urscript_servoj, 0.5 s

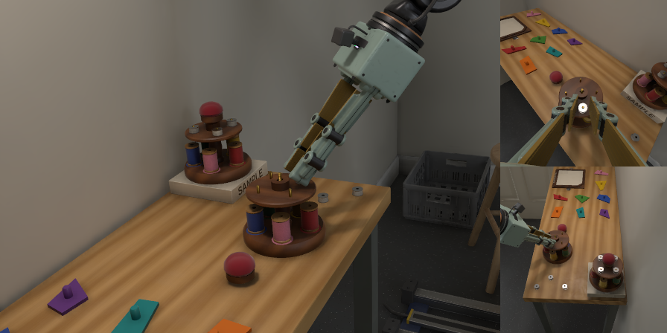R joints 34 50 116 -155 26 -9, 734 -547 122, 40 -49 -78, -77 -63 0, 27. Torso joints 160. Camera 1490 -179 487, -78 -48 -39, -49 87 -9
servoj([0.5908, 0.8748, 2.0208, -2.7076, 0.4530, -0.1641])
rq_move(216)
set_torso([0.160])

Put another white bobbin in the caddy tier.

servoj([0.5944, 0.8421, 2.0445, -2.6565, 0.4497, -0.1878])
rq_move(218)
